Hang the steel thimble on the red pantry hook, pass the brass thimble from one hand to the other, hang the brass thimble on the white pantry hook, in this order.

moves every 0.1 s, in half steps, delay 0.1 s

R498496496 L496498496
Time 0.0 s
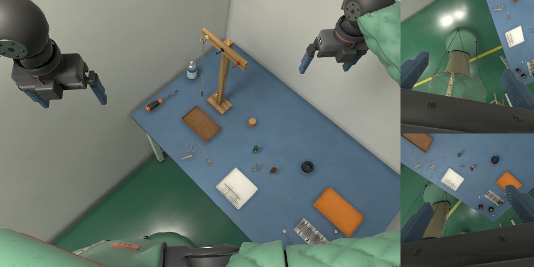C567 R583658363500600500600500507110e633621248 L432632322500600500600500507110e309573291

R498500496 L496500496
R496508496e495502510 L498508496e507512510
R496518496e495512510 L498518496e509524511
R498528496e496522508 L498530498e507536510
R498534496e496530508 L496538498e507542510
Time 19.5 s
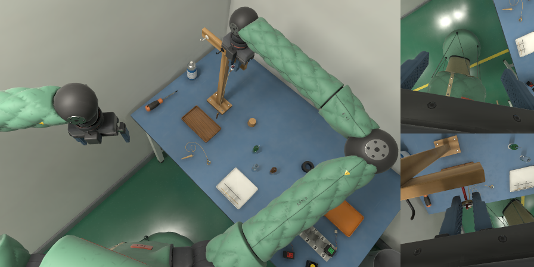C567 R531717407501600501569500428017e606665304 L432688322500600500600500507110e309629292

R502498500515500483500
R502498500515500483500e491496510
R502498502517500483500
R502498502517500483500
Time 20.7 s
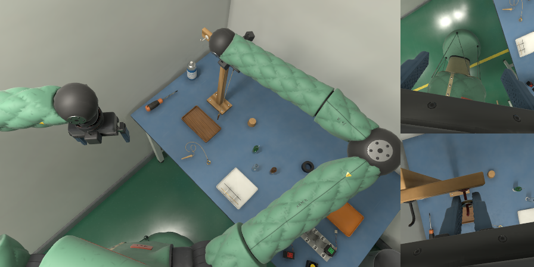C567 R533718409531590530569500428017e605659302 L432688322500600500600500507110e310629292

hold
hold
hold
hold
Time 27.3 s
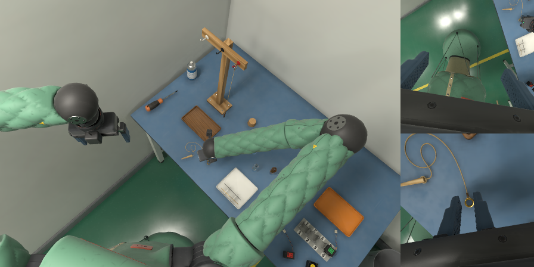C567 R510823354495598517595499532020e599680322 L432688322500600500600500507110e310629292

hold
R498498498
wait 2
R498500498
R498506498
R496516500
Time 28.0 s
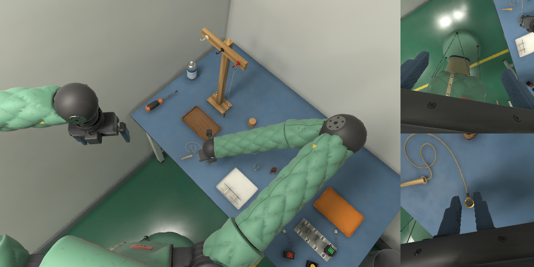C567 R510823355495598517595499532020e599680322 L432688322500600500600500507110e310629292

R496524500
R496530500
R498530500
R498526498500502502500
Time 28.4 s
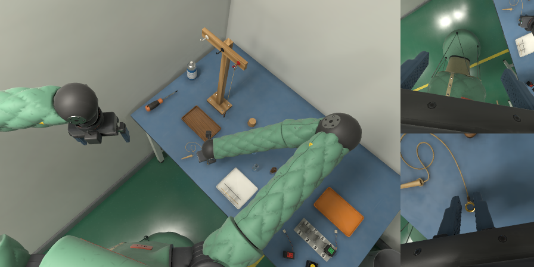C567 R510829355495598517595499532020e598685326 L432688322500600500600500507110e310629292

R498518496
R498512496
R498506498
hold
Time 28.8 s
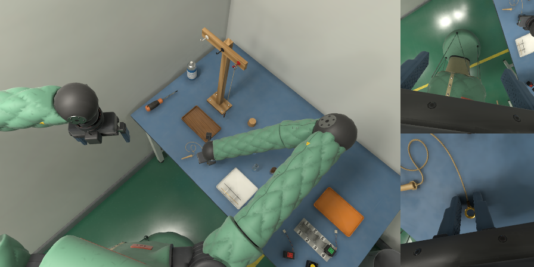C567 R510833355494598517595500531020e598688327 L432688322500600500600500507110e310629292

hold
R498500498500500500480
hold
hold
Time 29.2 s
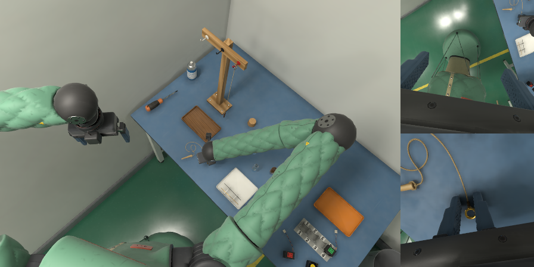C567 R510833355495598517595500531007e598688327 L432688322500600500600500507110e310629292

hold
hold
hold
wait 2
R500494498
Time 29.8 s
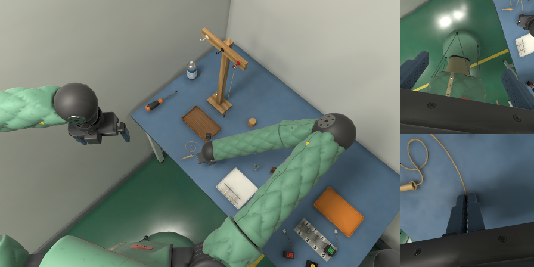C567 R509833355494598517595500531004e598688327 L432688322500600500600500507110e310629292

R500486498
R498468498
R496450498
R496436498500504504500
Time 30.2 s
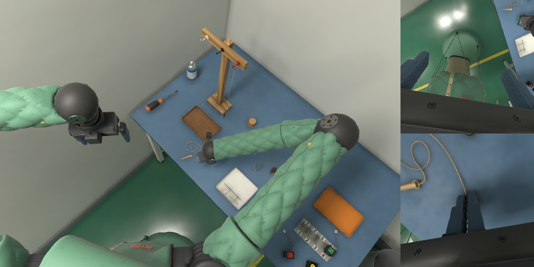C567 R509828355494598517595501531004e599684324 L432688322500600500600500507110e310629292

R498430500500510508500
R500426502501518516500
R500426502501524524500
R500426502498528528500
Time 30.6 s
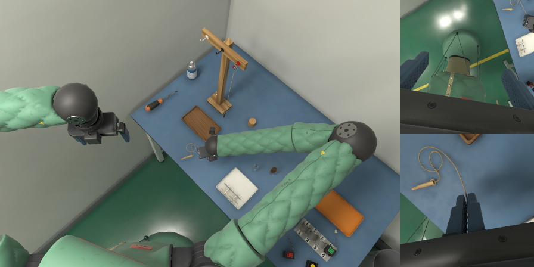C567 R509813355485597518597511519004e608679311 L432688322500600500600500507110e310629292

R500428502496528528500
R498428502496526528500
R496430504494526528500
R494430506494526528500
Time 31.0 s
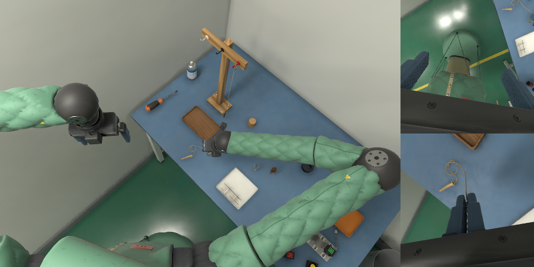C567 R510800356471594520596529502004e617680297 L432688322500600500600500507110e310629292

R494428506492526528500e542534436
R494430504490526527500
R494432504490526529500 L500496496500500500460
R492432504490524529500 L506494496500496496460
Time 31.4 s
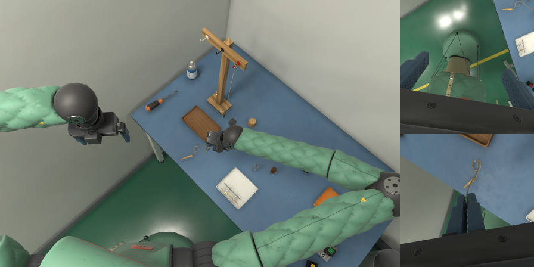C567 R509785358455587521585549480004e629688279 L432688322500600500600500507110e310629292

R492430504488524529500 L516492495498488492460
R492432502486522527500 L534488494497480486460e518492507
R494434500486520529500 L552486495497474482460e527486510
R494434500486520529500 L568484500495470480466e537484518
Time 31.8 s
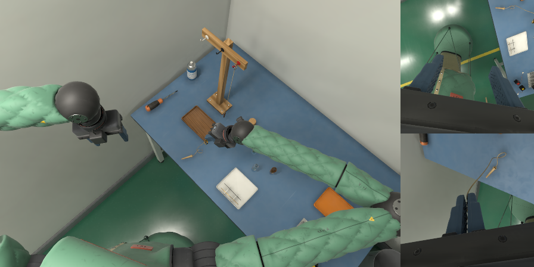C567 R507771358441578522568562462004e634698268 L440686321509600499598492520070e312627292

R496432500484520529500 L580486507493468480500e547484527
R496432498482520529500 L583490513491470479500e550488531
R494432498480520531500 L583494521491468477500e550492533
R494432496480518529500 L577496524489468479500e548496535
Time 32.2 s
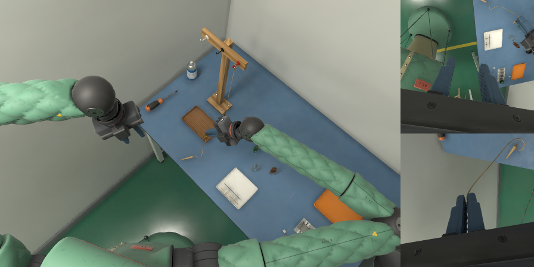C567 R507757359429567523547569444004e637707260 L458684324524597496588480543036e321623296

R496432496480516529500 L574498528489470479500e548498537
R502432496480514529500 L574502532487472479500e548502539
R508432496478514531500 L576504536487470477500e550506543
R516434499478514529500 L576506538485470479500e549508545
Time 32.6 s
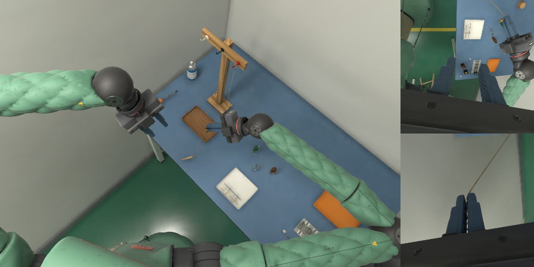C567 R508743359419554522525567430004e639715255 L474685331538592494573474563036e331622302

R520438501478512529500 L572506540485472479500e547512545
R522438501476510529500 L570508542483472479500e547516547
R526438503476510531500 L570508542483472479500e549520547
R528440504476510529500 L570508544481474481500e551522551
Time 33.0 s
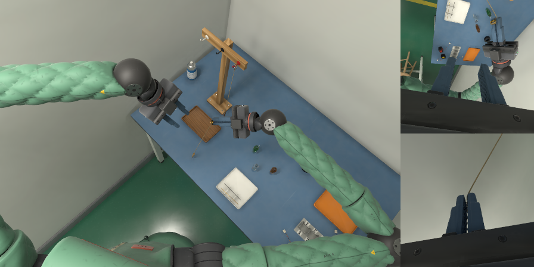C567 R513731360411539521505557418004e639724250 L490687341552585492555474579036e340624310

R530444504474508529500 L570508544481474481500e551526551
R532442504474506529500 L570508544479474479500e551528553
R534444506474504529500 L570510544477474479500e551534553
R534442506474504529500 L568508544477476481500
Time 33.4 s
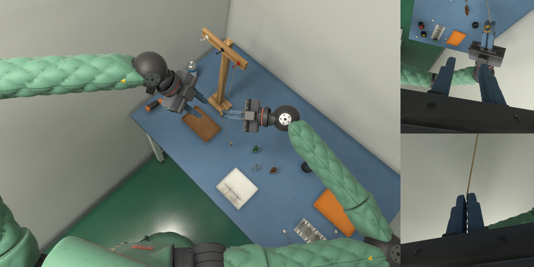C567 R520719361405524520491540409004e639730247 L505689350565576491536481591036e349628318

R534444506472504528500 L566508542477478481500
R532448504472502528500 L562506542477478481500
R528452504474500527500 L556506537477478481500
R518466501481500523500e496522508 L539502524483486487500
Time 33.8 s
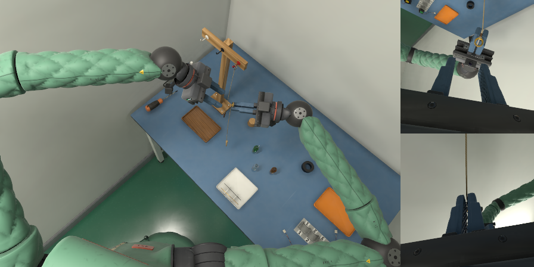C567 R528709363402509518484518403004e639734245 L519691360575565489519494598036e357636327

R512476497483498517500e496538508 L523500515490492491500
R506482494487498513500e493542512 L514498509494496496500
R504484496487498513500e493536514 L514500507496496496500
R504486496487498513500e493536512 L514500507
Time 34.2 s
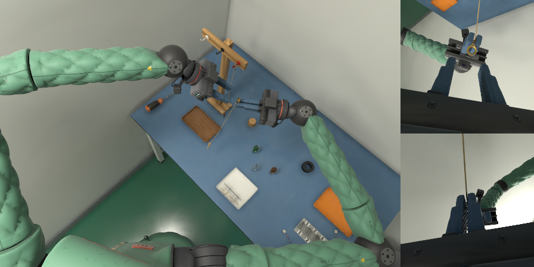C567 R530705363401499517483506402004e638744247 L523692363578561489514499599036e360639331

R504490496489498511500e493530510 L510498507
R502492498494500506500e496518508
Re498506508 L498496498
R496496496500500500500
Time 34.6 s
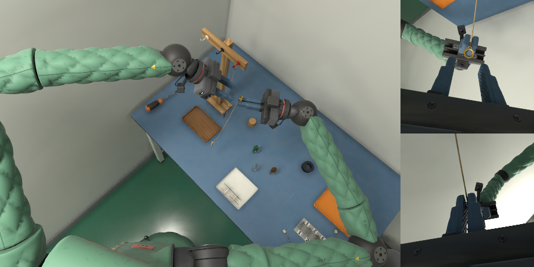C567 R531704364401495516484499401004e636749248 L525692364579561489514499599036e361640331

R496496494
hold
hold
L498496496498500500500
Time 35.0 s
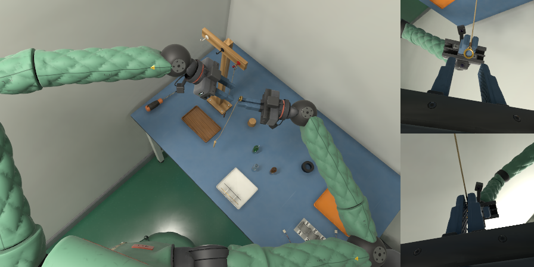C567 R531704364401495516484499401004e636749248 L525692364579561489514499599036e361640331

R498498494 L496494496
hold
hold
hold
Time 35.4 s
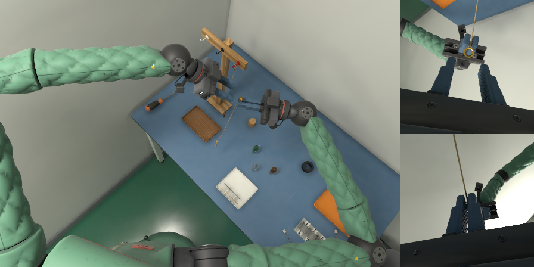C567 R531705363401495516484499401004e636750248 L525692364579561489514500599036e361640331

R498496496
hold
hold
hold
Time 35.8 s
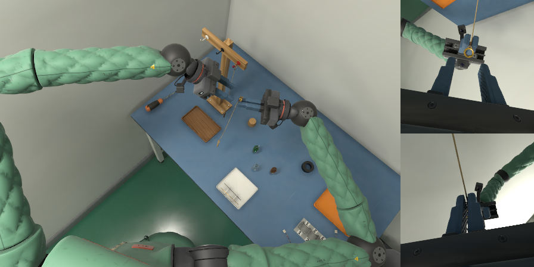C567 R531704363401495516484499401004e636750248 L525692364579561489514500599036e361640331

hold
hold
hold
hold
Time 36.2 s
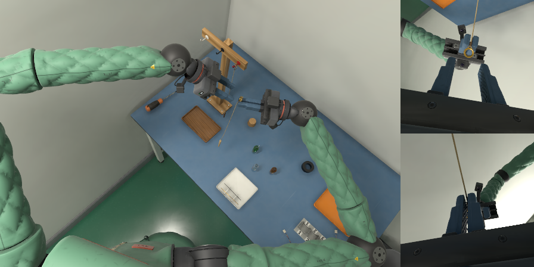C567 R531704363401495516484499401004e636750248 L525692364579561489514500599036e361640331

hold
hold
hold
hold
